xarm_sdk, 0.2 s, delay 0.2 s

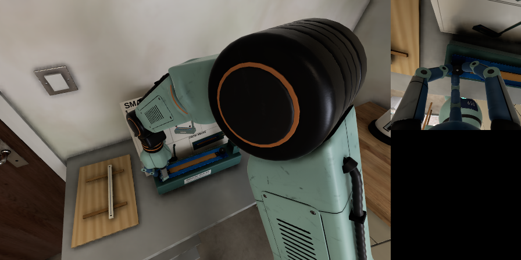R 405 204 86, 0 0 -100, -20 -98 0, 17, tips 0 -15 146, 19 11 145, -11 5 145. Base. Camera 50 186 635, 67 -21 -71, -30 -96 0
arm.set_servo_cartesian([404.9, 203.9, 86.1, -180.0, -0.1, -11.5])
arm.set_gripper_position(101)
arm.move_thumb(0.0, -15.2, 145.6)
arm.move_index(18.6, 11.2, 145.1)
arm.move_middle(-11.4, 5.3, 144.7)
base.move(0.0, 0.0, 0.0)

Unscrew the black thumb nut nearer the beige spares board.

arm.set_servo_cartesian([406.8, 203.4, 87.1, -180.0, -0.1, -2.5])
arm.set_gripper_position(12)
arm.move_thumb(0.0, 5.7, 133.8)
arm.move_index(-6.3, -4.7, 129.2)
arm.move_middle(12.6, -6.7, 127.7)
base.move(0.0, -0.1, 0.0)
